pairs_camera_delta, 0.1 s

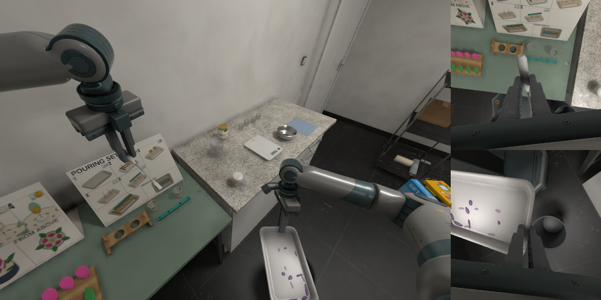R 224 312 652, 0 93 37, -1 -37 93, 9. L -274 14 455, -18 66 73, 53 -56 63, 15. Base. Head -6 41. Camera 1634, 0 -75 -66

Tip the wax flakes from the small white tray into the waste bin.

R: position x=+0 y=+0 z=+0 rotation rx=-0.2 ry=+0.0 rz=+0.0 grip=-9 | L: position x=+0 y=+0 z=+0 rotation rx=+0.1 ry=+0.1 rz=-0.1 grip=-15 | base forward=+1 left=+8 turn_left=-2.9
